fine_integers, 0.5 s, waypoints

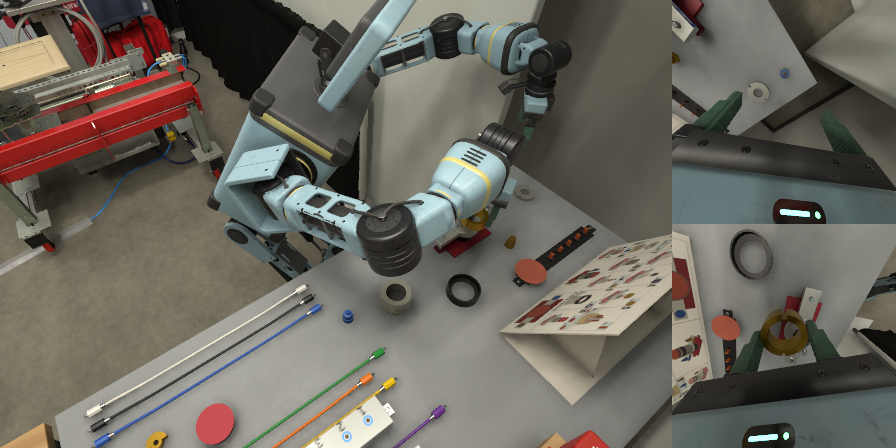R 513 -152 167, 0 0 -100, -96 27 0, 59. L 619 185 180, 1 1 -100, 0 100 1, 110. Base. Camera 388 -827 884, -20 61 -77, 96 27 -4
51308,-15171,16684,19030,-24978,-24,5876,61872,18471,18022,28,31334,99,11000,0,0,0

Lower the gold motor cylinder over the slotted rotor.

50855,-8015,14321,16614,-26674,-8,4877,61861,18489,18031,29,31330,86,11000,-8,-8,-1
